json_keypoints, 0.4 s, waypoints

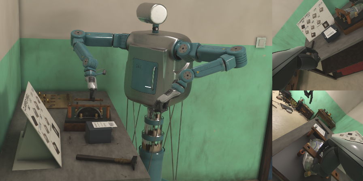R 437 -99 959, 0 -1 -100, 61 79 0, 5, tips 18 31 107, 18 61 109, 5 40 64. L 379 359 988, 0 0 -100, -95 30 0, 0, tips 33 -78 95, 29 -110 121, 5 -40 64. Base. Camera 1661 1331 1535, -72 -65 -26, -68 73 6
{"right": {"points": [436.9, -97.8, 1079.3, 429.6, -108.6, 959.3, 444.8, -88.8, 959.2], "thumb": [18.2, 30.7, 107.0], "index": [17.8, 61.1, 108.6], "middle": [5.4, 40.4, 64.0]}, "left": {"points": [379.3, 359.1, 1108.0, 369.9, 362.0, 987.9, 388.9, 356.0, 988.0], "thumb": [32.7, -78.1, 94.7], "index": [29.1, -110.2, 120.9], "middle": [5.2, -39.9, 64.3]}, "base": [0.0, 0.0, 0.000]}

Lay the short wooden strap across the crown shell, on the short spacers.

{"right": {"points": [435.8, -97.3, 1076.5, 430.1, -105.9, 956.6, 442.3, -90.0, 956.5], "thumb": [18.9, 40.0, 102.3], "index": [20.3, 49.7, 103.0], "middle": [5.4, 40.3, 64.0]}, "left": {"points": [379.1, 359.3, 1107.9, 369.8, 362.1, 987.9, 388.8, 356.1, 988.0], "thumb": [32.7, -78.1, 94.6], "index": [29.1, -110.0, 121.0], "middle": [5.3, -39.9, 65.1]}, "base": [-0.4, -0.3, 0.000]}
